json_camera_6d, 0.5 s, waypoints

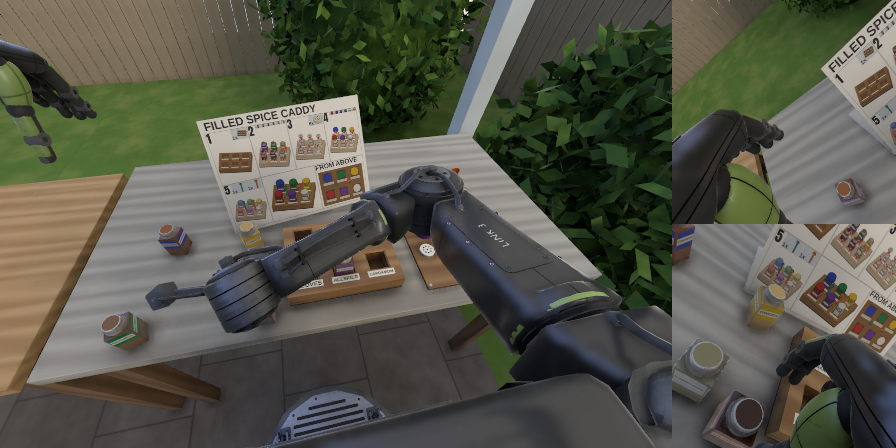R -142 124 498, -6 64 76, -12 -77 63, 65, tips 15 7 125, 24 87 125, 7 87 125, -10 41 66, -22 39 60. L -388 -135 369, 0 64 77, 19 75 -63, 96, tips 15 12 123, 21 -106 124, 4 -106 125, -13 -107 122, -28 -104 102. Base. Head -11 50. Camera 571, 0 -64 -77
{"right": {"position": [-0.142, 0.124, 0.498], "rotation": [-0.991, 0.049, -0.125, -0.117, -0.766, 0.632], "gripper": 0.065, "thumb": [0.015, 0.007, 0.125], "index": [0.024, 0.087, 0.125], "middle": [0.007, 0.087, 0.125], "ring": [-0.010, 0.041, 0.066], "little": [-0.022, 0.039, 0.060]}, "left": {"position": [-0.388, -0.135, 0.369], "rotation": [0.982, -0.145, 0.121, 0.189, 0.752, -0.631], "gripper": 0.096, "thumb": [0.015, 0.012, 0.123], "index": [0.021, -0.106, 0.124], "middle": [0.004, -0.106, 0.125], "ring": [-0.013, -0.107, 0.122], "little": [-0.028, -0.104, 0.102]}, "base": [0.000, 0.000, 0.000], "head": [-0.190, 0.873]}

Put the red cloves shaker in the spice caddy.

{"right": {"position": [-0.158, 0.134, 0.494], "rotation": [-0.994, 0.084, -0.072, -0.111, -0.764, 0.636], "gripper": 0.065, "thumb": [0.015, 0.007, 0.125], "index": [0.024, 0.087, 0.125], "middle": [0.007, 0.087, 0.125], "ring": [-0.010, 0.040, 0.066], "little": [-0.021, 0.039, 0.059]}, "left": {"position": [-0.386, -0.136, 0.368], "rotation": [0.982, -0.144, 0.122, 0.189, 0.753, -0.631], "gripper": 0.096, "thumb": [0.015, 0.012, 0.123], "index": [0.021, -0.106, 0.124], "middle": [0.004, -0.106, 0.125], "ring": [-0.013, -0.107, 0.122], "little": [-0.028, -0.104, 0.102]}, "base": [0.000, 0.000, 0.000], "head": [-0.187, 0.873]}
